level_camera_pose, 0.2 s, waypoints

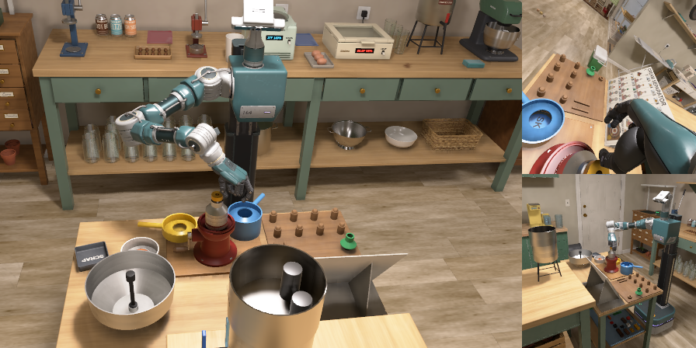R -13 951 1280, 0 100 -1, 98 0 -17, 43, tips 11 22 123, 24 80 126, 6 80 125, -10 40 66, -22 39 60. Base. Camera 1209, 4 56 83, 100 -8 0
R497738570500600499598500483043t500500500i500500500m500500500r500500500l500500500 B500500500

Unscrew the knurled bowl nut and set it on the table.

R493738573500600499598500482047t506495501i500501500m499501500
